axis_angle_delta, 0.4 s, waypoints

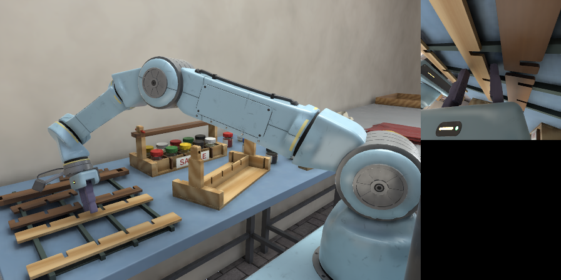R 619 257 22, -40 1 -92, 92 -4 -40, 40. Base. Camera -94 486 383, 72 -64 -26, -67 -75 0

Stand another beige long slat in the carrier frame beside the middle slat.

position: -1.1 0.1 -1.0; rotation: 0.69 0.22 -0.69 0.1
